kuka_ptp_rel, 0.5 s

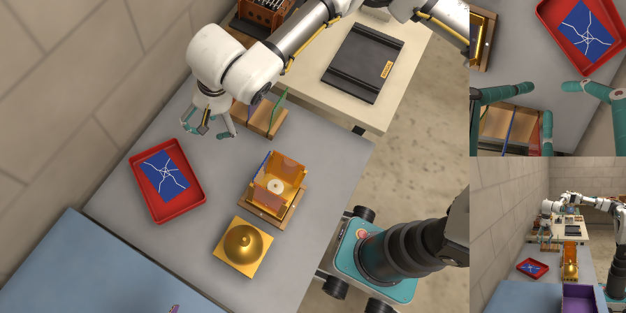R joints 109 12 -95 89 95 -88 90, 647 65 167, 13 -3 -99, 96 -23 13, 46, tips 0 -29 200, 26 15 199, -25 15 199. Torso joints 265. Base. Camera 409 376 872, 19 -35 -92, -88 -47 0

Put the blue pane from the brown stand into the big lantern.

PTP_REL {A1 0.97, A2 15.11, A3 1.31, A4 9.03, A5 4.97, A6 -2.99, A7 -12.33}
GRIP(45.4)
SET_torso({t1 -1.0})
